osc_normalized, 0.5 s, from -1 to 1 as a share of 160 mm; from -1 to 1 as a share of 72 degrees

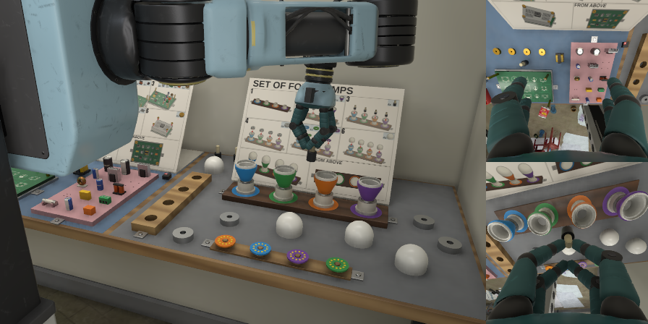R 485 -333 177, -15 4 -99, -18 -98 -1, 6, tips 19 -9 130, 19 14 130, -19 6 130, -19 -5 130. L 461 287 248, 0 0 -100, 0 -100 0, 112, tips 19 66 131, 19 -66 131, -19 -66 131, -19 66 131. Base. Camera -360 -466 469, 88 30 -38, 33 -94 1

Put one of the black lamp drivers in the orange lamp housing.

[0.033, -0.131, -0.131, 0.000, 0.000, 0.000, 1.00, 0.000, 0.000, 0.000, 0.000, 0.000, 0.000, 0.000, 0.000, 0.000, 0.000, 0.000, 0.000, 0.000, -0.002, 0.001, 0.000, 0.000, 0.000, -1.00, 0.000, 0.000, 0.000, 0.000, 0.000, 0.000, 0.000, 0.000, 0.000, 0.000, 0.000, 0.000, 0.000, 0.000, 0.000]
